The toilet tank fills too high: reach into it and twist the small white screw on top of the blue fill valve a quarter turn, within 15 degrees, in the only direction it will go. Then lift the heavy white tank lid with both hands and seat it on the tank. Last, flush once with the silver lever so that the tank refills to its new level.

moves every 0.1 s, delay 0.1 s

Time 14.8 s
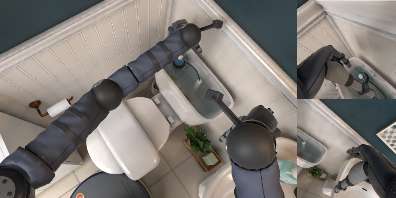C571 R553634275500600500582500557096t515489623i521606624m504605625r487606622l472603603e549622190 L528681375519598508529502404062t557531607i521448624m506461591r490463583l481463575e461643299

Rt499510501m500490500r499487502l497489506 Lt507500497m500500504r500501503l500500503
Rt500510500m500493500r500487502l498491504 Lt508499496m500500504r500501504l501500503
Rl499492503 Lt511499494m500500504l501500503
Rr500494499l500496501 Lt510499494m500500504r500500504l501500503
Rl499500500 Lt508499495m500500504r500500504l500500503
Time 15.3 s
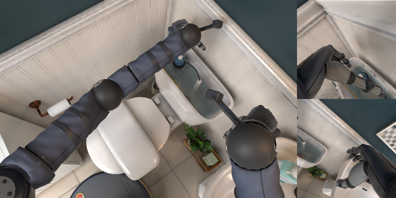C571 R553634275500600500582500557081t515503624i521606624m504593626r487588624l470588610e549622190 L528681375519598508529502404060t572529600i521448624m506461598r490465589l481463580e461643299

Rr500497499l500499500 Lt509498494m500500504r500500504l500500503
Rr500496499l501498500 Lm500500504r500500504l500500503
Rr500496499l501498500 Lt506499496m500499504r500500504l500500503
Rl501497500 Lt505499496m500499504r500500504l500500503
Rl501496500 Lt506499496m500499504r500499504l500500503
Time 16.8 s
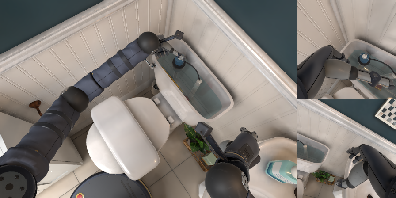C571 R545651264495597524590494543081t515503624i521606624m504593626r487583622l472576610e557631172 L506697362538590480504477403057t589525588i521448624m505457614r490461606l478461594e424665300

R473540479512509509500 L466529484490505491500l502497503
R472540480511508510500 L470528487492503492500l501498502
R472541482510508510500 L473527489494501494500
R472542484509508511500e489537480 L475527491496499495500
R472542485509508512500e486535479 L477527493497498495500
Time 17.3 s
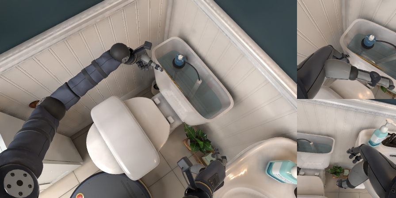C571 R530673254483588544596504528081t515503624i521606624m504593626r487583622l472576610e554654160 L491712354549581467495465406058t589525588i521448624m505457614r490461606l479459597e405672294

R473543486508508512500e480541478 L477527495498497496500
R473544487508508512500 L478527496499495497500
R473545488507509513500 L480528496500494497500
R475545490507509513500 L480528498501493498500
R476546491507508513500e474528476 L479528499502492499500
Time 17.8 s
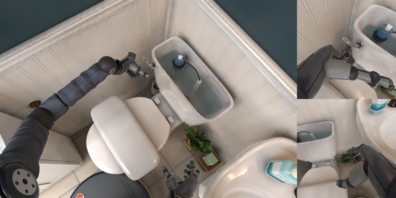C571 R515696248472575560596524514081t515503624i521606624m504593626r487583622l472576610e541674147 L479727352557577471502464407058t589525588i521448624m505457614r490461606l479459597e395677285

R477547491506509513500e475524477 L479529500503491499500
R478549492505509513500e473522479 L479530501503491499500
R479549493505509513500e472520480 L478531502504490499500
R480549494505509514500e472518482 L478532502505489499500
R482550495505510514500e473516485 L478533503506489500500
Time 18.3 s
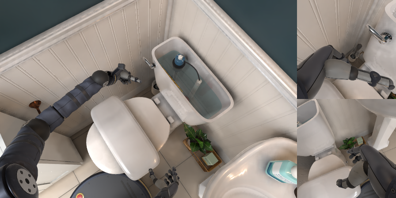C571 R503722245466561572588547502081t515503624i521606624m504593626r487583622l472576610e527686135 L468744353562577487518470406058t589525588i521448624m505457614r490461606l479459597e392683275

R484550496504510514500e466518486 L478534504506488500500
R485551497504510514500e453521485 L477535505507488500500
R486551498504510513500e444520487 L476535505508488500500
R488550498503510513500e442517493 L476535506508487501500
R490548499502509512500e447513500 L478535506508487501500
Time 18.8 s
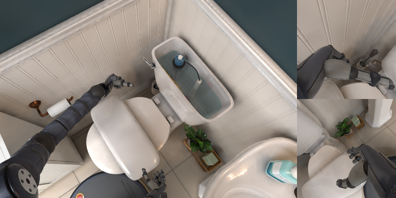C571 R495750244466546582572568491081t515503624i521606624m504593626r487583622l472576610e502696129 L455762357562578511539482410058t589525588i521448624m505457614r490461606l479459597e398690265

R493540499502508510500e463508504 L482529505507490501500
R495529500501506507500e480503506 L488521503505493501500
R498515500500504504500e492501505 L494511501
L498503500501498500500
R500500500500500500500
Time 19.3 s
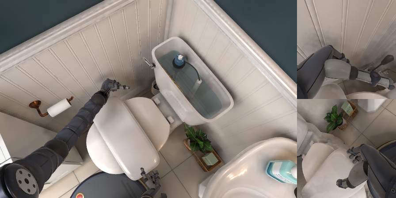C571 R492763243469541586563577486081t515503624i521606624m504593626r487583622l472576610e491698130 L449772359559577523549489413058t589525588i521448624m505457614r490461606l479459597e407694261

hold
hold
hold
hold
R501506501 L491506496
R501513502 L481514492
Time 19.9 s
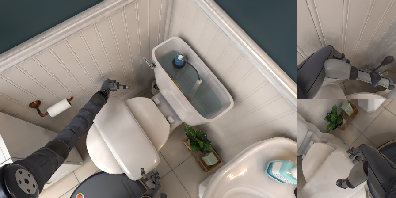C571 R492764244469541586563577487081t515503624i521606624m504593626r487583622l472576610e491698131 L447773358559577524549489413058t589525588i521448624m505457614r490461606l479459597e406694260

R500516502 L475518489
R500517501 L475519489
R500520501 L477521487
R499522501 L479522485500499500500
R499522501 L480522484
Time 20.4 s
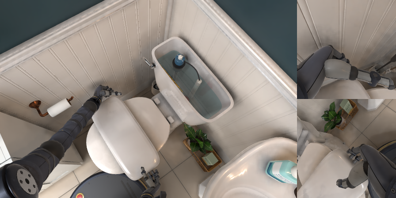C571 R492774245469541586563577487081t515503624i521606624m504593626r487583622l472576610e488699136 L435784351559577524549489414058t589525588i521448624m505457614r490461606l479459597e403693260

R498520502e496501514 L483521483
R495513507e495501515 L490513480
R492506511e493501515 L497506478
R494501508e495500509 L499501486
L500500495
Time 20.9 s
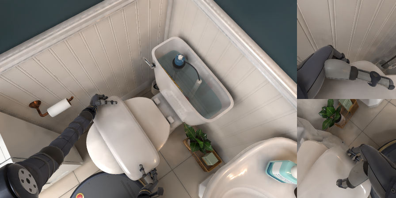C571 R490780248469540586563577487081t515503624i521606624m504593626r487582622l472576610e485699143 L430790342559577524550489414058t589525588i521448624m505457614r490461606l479459597e402695254

hold
hold
R500500500t500509500
Rt500524500
Rt498522501
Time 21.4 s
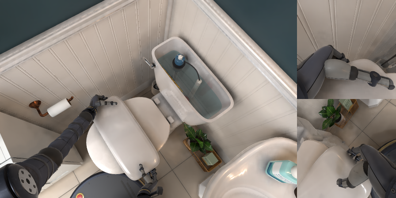C571 R490780248469541586563577487072t515512624i521606624m504593626r487582622l472576610e485699143 L430790342559577524549489414058t589525588i521448624m505457614r490461606l479459597e401695254

Rt499521500
Rt500522497
Rt500525495
Rt499525495
Rt498525494i500497501l501499499
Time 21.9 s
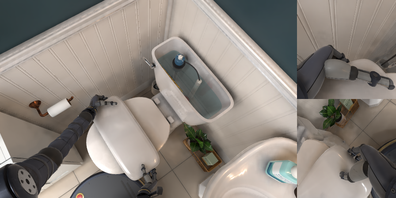C571 R489779248468540586563577487059t514527626i521608623m504593626r487582622l472577609e485699143 L430790342559577524549489414058t589525588i521448624m505457614r490461606l479459597e401695254

R502503499499500499500t498526494i500495502
Rt497526494i501493503l501498499
Rt497526493i501492503r501499499l501496500
Ri502492503l502494500
L500500500
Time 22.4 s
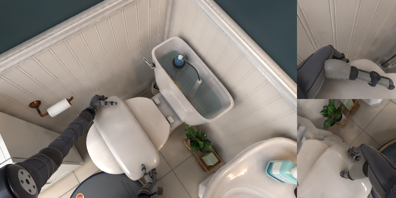C571 R489779248468539586562577488058t514528627i521608623m504593626r488583621l472577609e486699143 L430790342559577524549489414058t589525588i521448624m505457614r490461606l479459597e401695254

R502501499 L500496500
R502496500 L501490501
R503488500t502525493i500498501r500499500l501499501 L502483502i499501500
R505480501i500495502r500497501l502497501 L504478503i499504499
R509475505t503522494i501491503m501498499r500493501l503493501 L507472507i499508497m501504496r500502499
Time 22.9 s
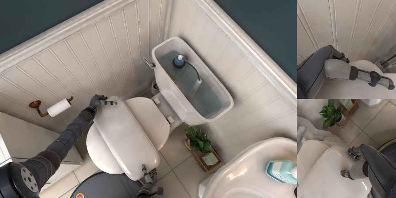C571 R490776248469540586562577487054t514535626i520611622m503596626r486588622l469584609e486699140 L431786341559577523550488414061t589525588i521445626m504454617r490460608l478458598e398696249

R512475508t503520494i502488504m501494499r502488500e514498499 L510470511i499509496m501506494r500504497
R516476509t503520494i503488504m502492499r502488499e517498504 L514475513i500510496m501508493r500505496l502502498
R516480509t503521493i504492503m502490499e516498506 L515481512i500510495m501508493r500505495l502502497
R510488506e509499506 L510486508i500510495m500507493r501504495
Re503500505 Li499509496r501502496
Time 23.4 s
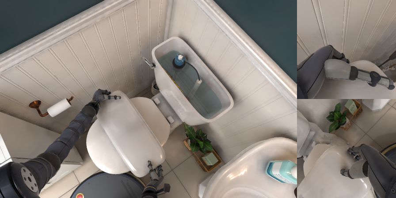C571 R497767253468539586563577488053t515534626i522609623m505595625r487586623l470583609e493698141 L437778347559577524550489414056t589525588i521449623m505459614r490464605l479460596e400696249

Li499507497m500503495r501500498l501500500
Ri498494502m499497501 Li499506498m500501496r500498500l500498502
R501495500t501522493i497495502m498496501 L501493500i499504499m500500497r499497502l500497503
R506488503498501499500t500523493i496495502m498494501 L507486505500502500500i500503500m500500497r499496503l500497503
R512479507497502499500t499522493m499491500 L515477511r500497503l501499501
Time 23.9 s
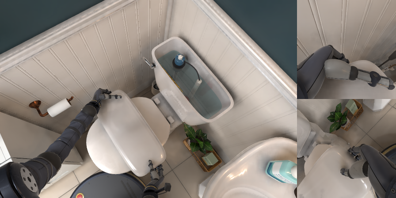C571 R497766254469539586563577488052t515536626i519610622m502596626r486587623l469583609e493698141 L439777348560577524549489414059t589525588i520447625m505455615r490460607l478457599e400695250

R516472511498503500500t499523492i501493503m501490499 L521469516500502501500i501505498m500503495r500500502l501501499
R518470511498503500500t499524492i503492503m503490499e514498508 L523466518500503501500i500505498m501506494r500503500
R517467511498502499500e515498509 L524463519501503500500i500503498m501509492r500503498l501502498
R517466511498502499500e513498509 L523462517501503500500m501509492l502503497
R514464509497502500500t503524492i501494502m501497499e511498509 L520459515500503500500i499502498m501509492r500502497l502504496e495495515
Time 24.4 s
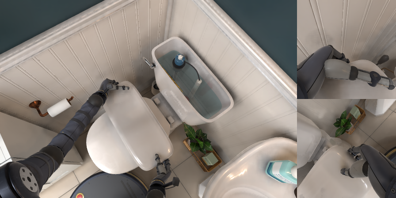C571 R506751261473539588563577485051t514535626i521609623m503595626r486587623l469583609e499697144 L452762357561577522546489412059t589525588i521447625m505456615r490461607l478459598e402694256

R512460508497502500500i502494502m502496498e511497509 L517457513i499504498m501509492r500502496e493494515
R510457507e512496509 L512454510500501501500i499505497m500509492
R508455506t500522493i503494503m502493499e512496509 L508452507500501501500i499506498r500500498l501500499
R505453504t499522492i503494502m502489499e510497510 L505450505m500506494r500499500l500499501
R502452502497501500500t498522492m502487499e509497511 L502449503500501501500i500506499m500504495r500499501l500497503
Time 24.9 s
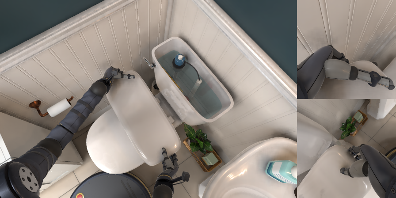C571 R512730266474540588562577484052t516536626i522610622m504596625r487587622l470584609e505696147 L458741363561577520544489411057t589525588i520449623m505458614r490462605l479460596e399692262

R501452501e509496513 L501449502i501505499m500503496r500499503l499496504
R501452502e509495515 L501448502i501503500m500501497r500500503l499496504
R502453502e509494517 L502448502500501501500i501503499m500501497l500499501
R502452502497501500500e510494520 L502448502i501503498m500501497r500502500l501501498
R504452502e511492523 L503448503i501500499r500503497l502502497
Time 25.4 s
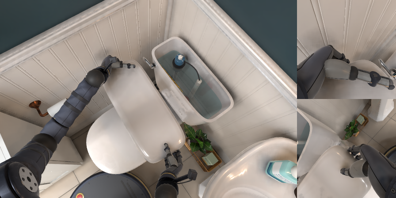C571 R513707268474540588561578483051t515535626i522609623m505595625r487587622l470584609e509694154 L460718365559578519544489411059t589525588i522447625m505455616r490460609l478456600e396689267

R506453503497501500500e512490525 L505450505i499500499m500503496r500504495l502503497
R512456507e515488528 L511452508500501501500i498502498m500504495r500503496l502505496
R518461510497500500500e517485529 L516457511i498505497m500505494r500502496l502506495
R525468514e519483528 L522464514499500501500i498507497m500506494l502506495
R531475517497499500500e520481526 L526472515499499501500i498507498m501506494r500500497
